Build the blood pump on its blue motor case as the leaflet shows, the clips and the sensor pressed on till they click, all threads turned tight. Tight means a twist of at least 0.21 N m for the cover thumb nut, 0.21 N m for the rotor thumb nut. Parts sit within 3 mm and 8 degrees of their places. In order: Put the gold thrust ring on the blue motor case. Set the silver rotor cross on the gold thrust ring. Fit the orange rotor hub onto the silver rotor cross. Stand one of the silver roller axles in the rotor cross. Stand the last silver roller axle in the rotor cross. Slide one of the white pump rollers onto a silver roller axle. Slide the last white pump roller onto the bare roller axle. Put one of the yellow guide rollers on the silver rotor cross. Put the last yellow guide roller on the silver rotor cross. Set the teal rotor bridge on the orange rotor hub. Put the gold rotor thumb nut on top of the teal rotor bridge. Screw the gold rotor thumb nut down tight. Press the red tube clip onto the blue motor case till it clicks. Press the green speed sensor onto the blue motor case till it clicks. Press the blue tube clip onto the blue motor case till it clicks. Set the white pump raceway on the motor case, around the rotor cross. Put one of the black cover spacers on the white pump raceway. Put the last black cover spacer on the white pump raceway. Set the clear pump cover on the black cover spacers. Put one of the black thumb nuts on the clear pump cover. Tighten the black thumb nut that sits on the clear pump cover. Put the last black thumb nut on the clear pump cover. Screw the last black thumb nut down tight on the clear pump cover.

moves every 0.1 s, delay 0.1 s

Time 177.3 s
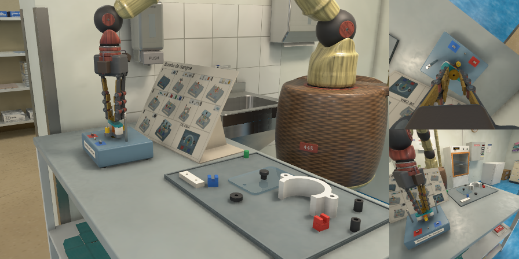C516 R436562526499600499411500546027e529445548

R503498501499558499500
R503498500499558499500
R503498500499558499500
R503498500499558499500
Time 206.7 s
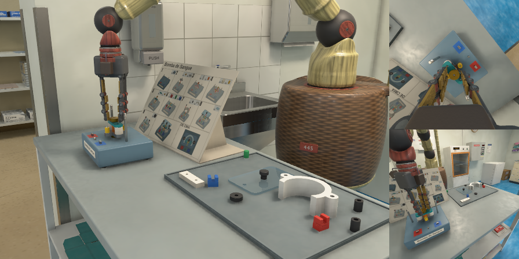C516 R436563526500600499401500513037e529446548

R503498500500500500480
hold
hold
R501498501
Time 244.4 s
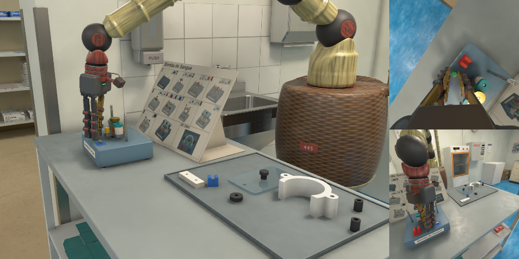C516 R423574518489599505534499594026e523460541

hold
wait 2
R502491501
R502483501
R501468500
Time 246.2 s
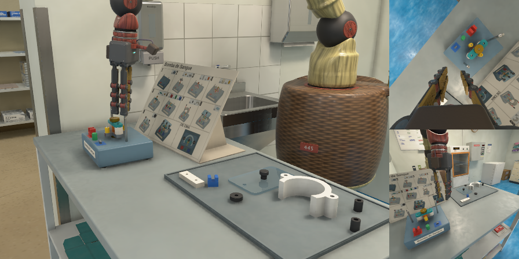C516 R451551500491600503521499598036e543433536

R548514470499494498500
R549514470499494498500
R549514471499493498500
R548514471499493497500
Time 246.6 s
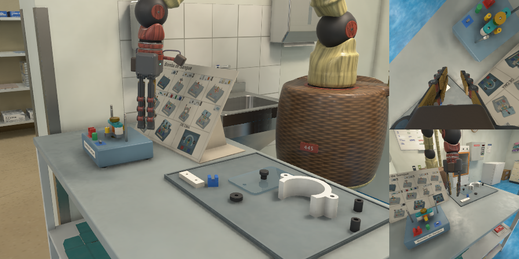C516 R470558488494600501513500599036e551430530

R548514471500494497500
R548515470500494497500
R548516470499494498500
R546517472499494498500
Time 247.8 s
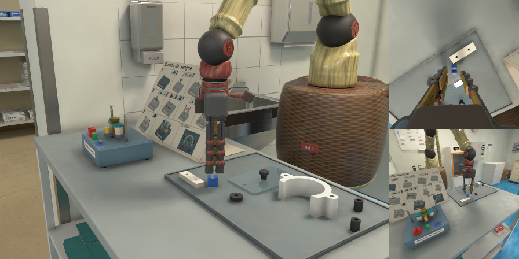C516 R510578462499600500495500600036e563433514

Re493502494
hold
hold
R500498501500500500500
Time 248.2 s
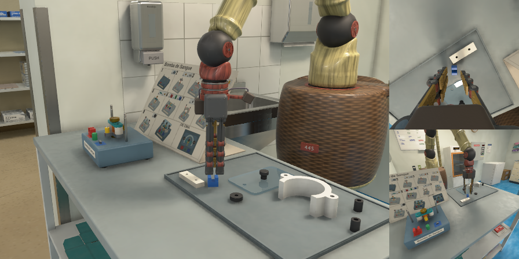C516 R510579462500600500495500600036e562433513

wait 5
R500499501
R499499501
hold
hold
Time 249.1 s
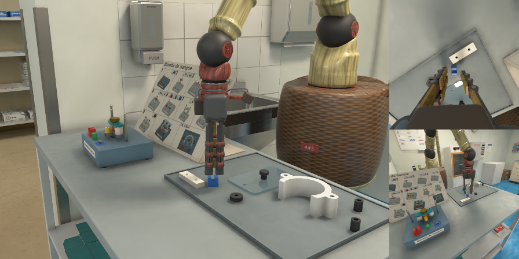C516 R510579463500600500495500600036e562433513

hold
R501502501
R501507501
R501513501
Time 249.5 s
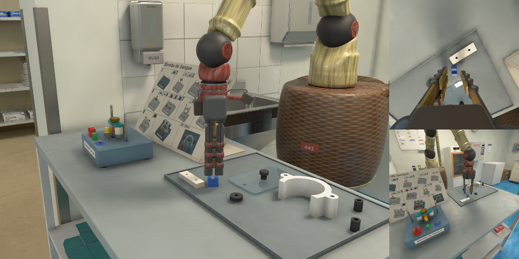C516 R510579462500600500495500600036e562433513

R500515501
R501514501
R501509501
R501505501
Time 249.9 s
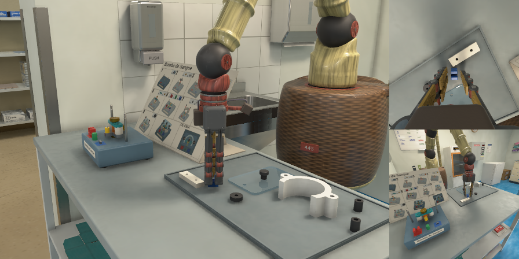C516 R510586462500600500495500600036e560437511

hold
R500500501
R500499501500500500472
hold
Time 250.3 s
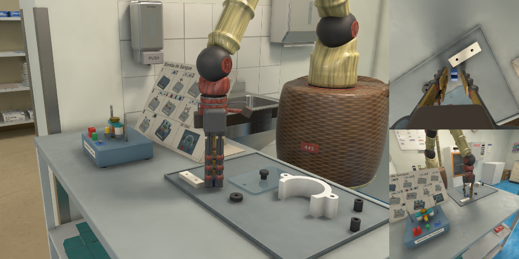C516 R510587462500600500495500600036e560438511

hold
hold
hold
hold
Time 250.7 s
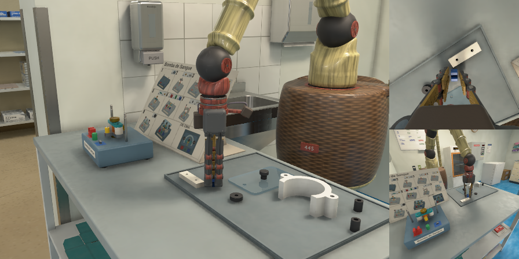C516 R510587462500600500495500600023e560438510

hold
hold
hold
hold
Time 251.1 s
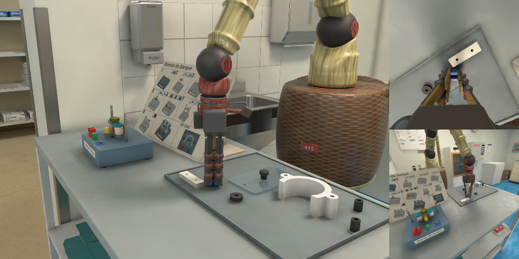C516 R510587462500600500495500600017e560438510

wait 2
R501492501
R499485502500499500500
R492478506500495500500
R485475511500490500500
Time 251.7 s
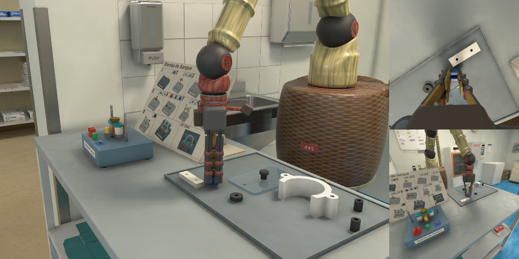C516 R510585462500600500495500600017e560437511

R478476513500485500500
R476481514500482500500
R475486515500481500500
R475487515500481500500
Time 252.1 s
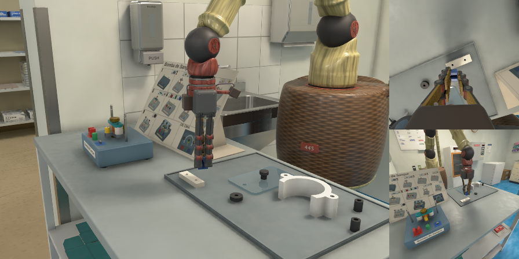C516 R502576467500600500476500597017e559433516

R475487516500480500500
R475488516500480500500
R475489516500480501500
R474489516501481501500
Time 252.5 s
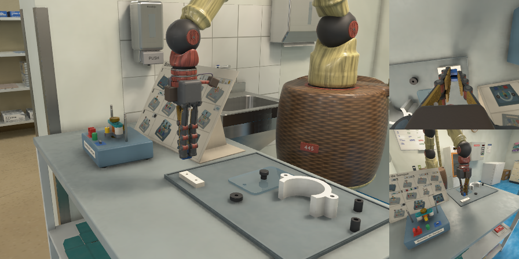C516 R491572473501600499450501586017e554433521

R474489516501481501500
R474489515500481500500
R475490515500480500500
R474489516500480501500
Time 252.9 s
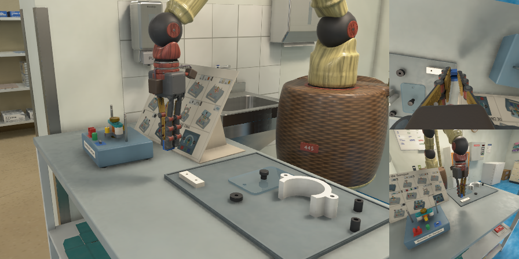C516 R480568479500600500428500570017e550434524

R475489516500480501500
R475489515500481501500
R475489515500481500500
R474489515500480500500
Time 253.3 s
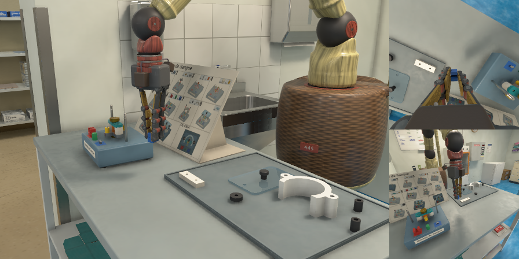C516 R469564486500600500412500547017e545435528

R475490516500480500500
R475489516500480501500
R475488515500481501500
R476489515500481501500
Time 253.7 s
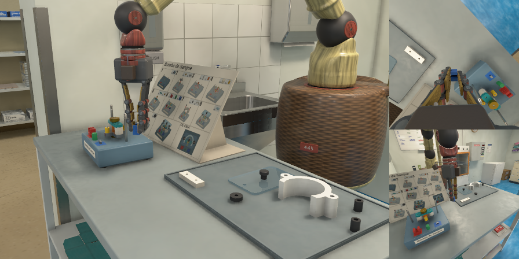C516 R459561491501600500403501524017e540438531

R475490515500480501500
R475490516500480501500
R475492516501481501500
R474493516500481501500
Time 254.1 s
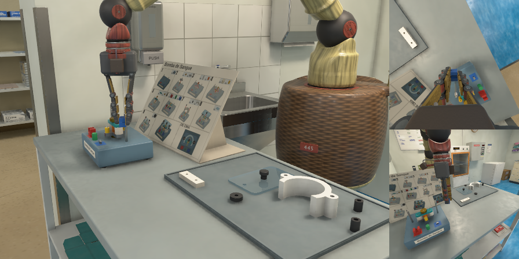C516 R447557498500600500400500492017e535442534

R475496515500480500500
R474498516500480501500
R475505516500482501500
R478511514500484501500
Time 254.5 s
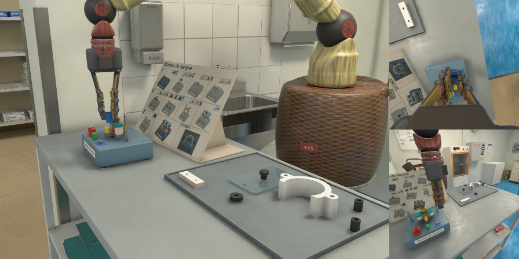C516 R436556505500600500406500465017e529448537

R485519510500489501500
R492522505500494501500
R499520502
R501513501
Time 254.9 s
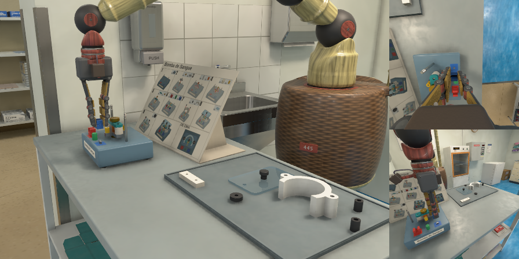C516 R428563509500600500414500450017e523457539

R502507501
R502503501
hold
hold
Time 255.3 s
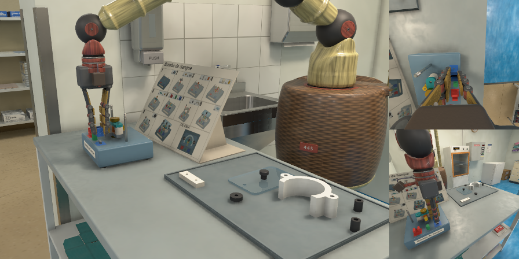C516 R428568509500600500414500450017e522460538

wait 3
R503497499
hold
R503497500
hold
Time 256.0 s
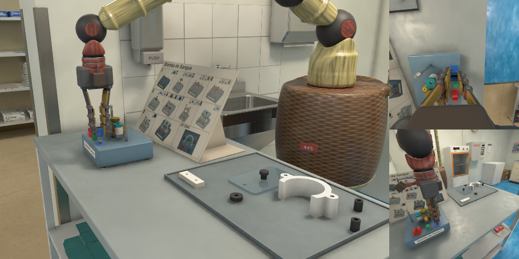C516 R428568509500600500414500450017e523459538

hold
hold
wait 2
R502503500500499500500
R502508500
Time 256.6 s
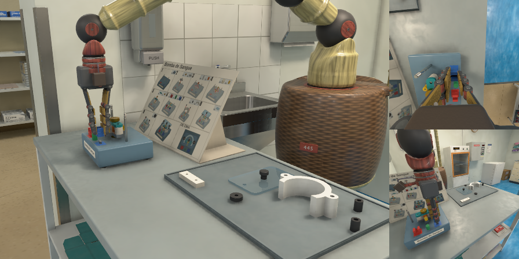C516 R429568509500600500414500450017e523459538

R502510500
R501507500
R502505500
R503504500
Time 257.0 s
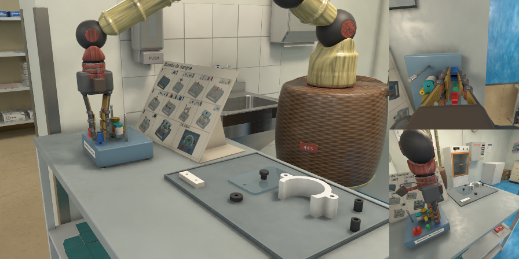C516 R428572509500600500414500449017e522462538

R503502500500499501500
hold
hold
R502501500
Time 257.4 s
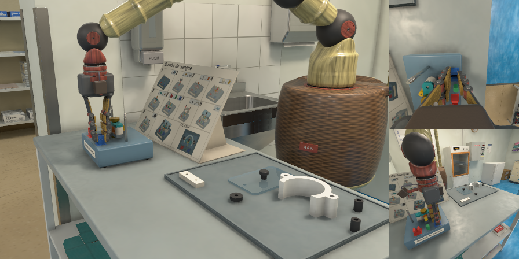C516 R429573509499600500415499448017e522462538

R502505500
R502507500
R502510500
hold
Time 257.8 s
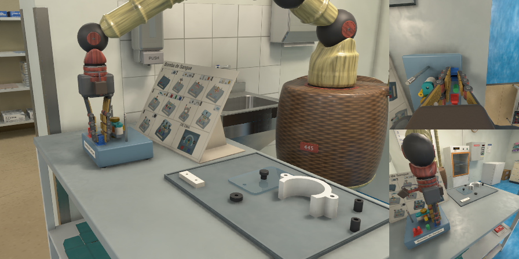C516 R429574509499600500415499448017e522463538

hold
hold
R502505500
R502501500
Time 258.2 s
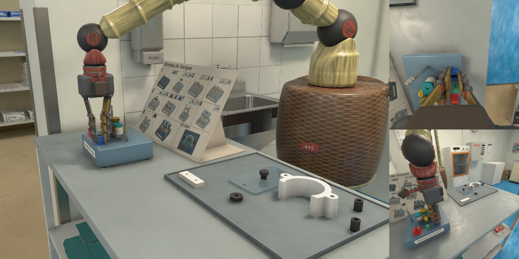C516 R429574509499600500415500448017e521464538

R502498500
R502495500
hold
hold
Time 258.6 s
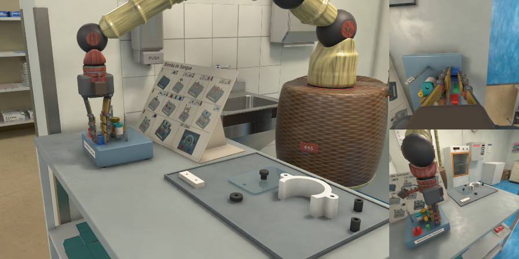C516 R429574509500600500415500448017e521463538

R502496500
R502497500500500500512
hold
hold
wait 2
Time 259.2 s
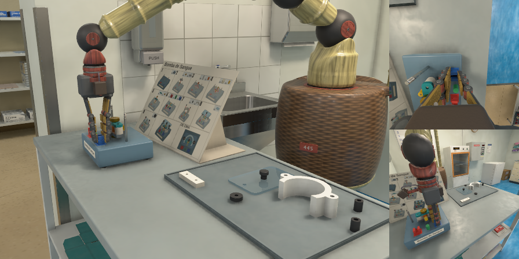C516 R429574509500600500415500448017e522462538

hold
R502499501
hold
hold
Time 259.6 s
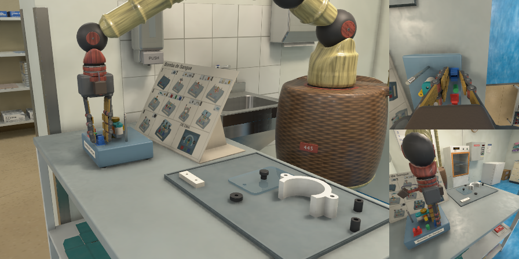C516 R429574509500600500415500448029e522462538

hold
R502492500
R502483500
R502468500
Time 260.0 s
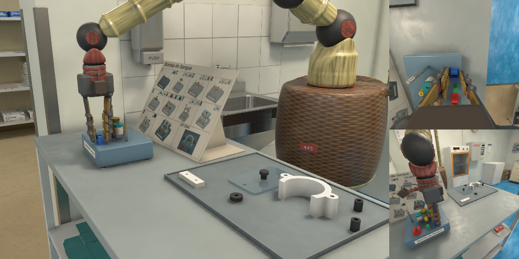C516 R429573509500600500415500448029e522462538

R503458500
R503451499
R508454498500500500503
R518463493
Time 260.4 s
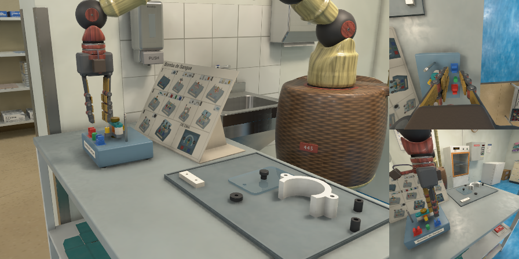C516 R429556508499600500415499448029e525454539

R531473487
R543484480
R550492478
R554500476
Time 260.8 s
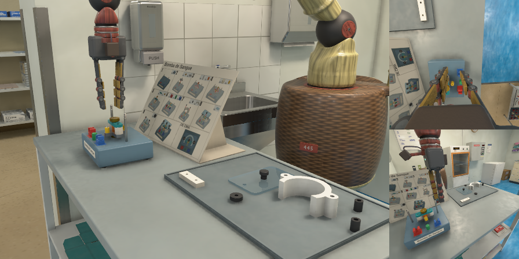C516 R442547502499600500415499448032e534441538

R553504477
R553507477
R553508477500499499500
R553508476
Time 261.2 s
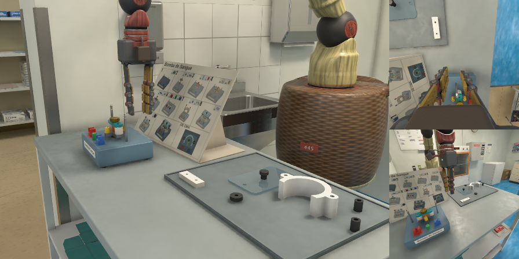C516 R464550493499600500415499448032e546430534

R553508477
R553508477
R553507477
R553508477500499499500
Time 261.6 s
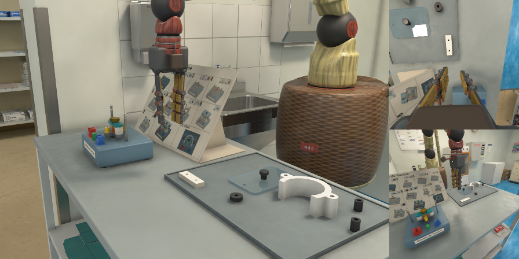C516 R485554483499600500415499447032e556424530

R552508477
R552508477
R552508476
R553508477
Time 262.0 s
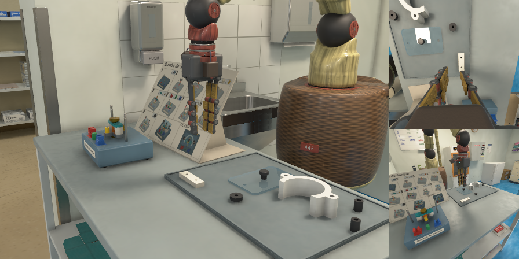C516 R506558473499600501415499447032e566421525

R553508477
R552508477499499499500
R552508477
R551508477
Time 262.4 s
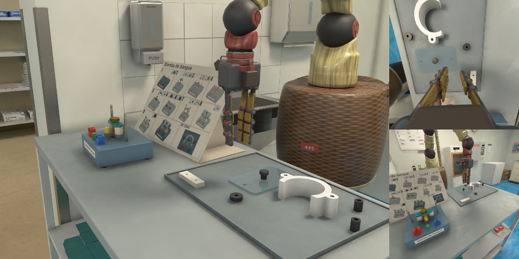C516 R527562463499600500416499446032e576419520

R551509478
R551509477
R551508477
R549508478
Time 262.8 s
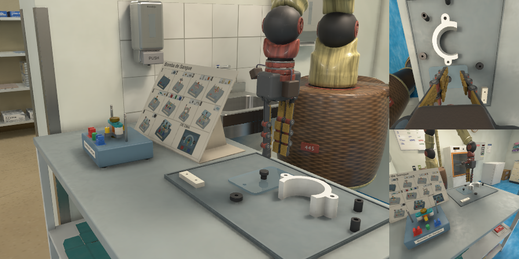C516 R546566455499600500416499446032e585419514

R547509480499499499500
R539509484
R530508487
R519507492
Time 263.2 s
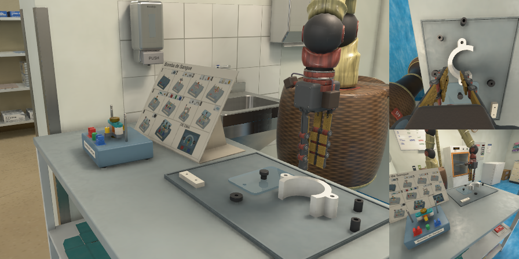C516 R566571445499600500416499445032e593421509

R511507495
R504505499
R501502500
R500500501
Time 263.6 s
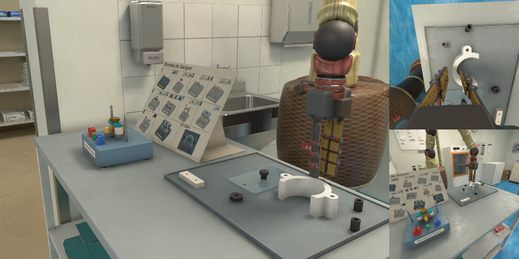C516 R570574443500600500416500445032e595423505

hold
hold
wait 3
R498499503
hold
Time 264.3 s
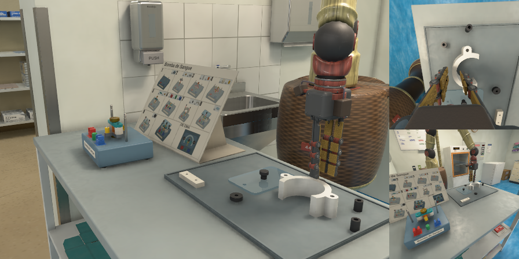C516 R571574443500600500416500445032e595423505

hold
hold
hold
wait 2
R500503501
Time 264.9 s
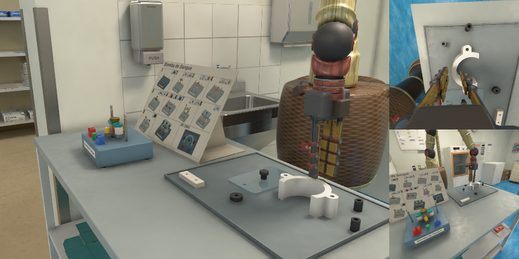C516 R570574444500600500416500445032e595423505

R500507501
R500510502
R500509502
R500507502
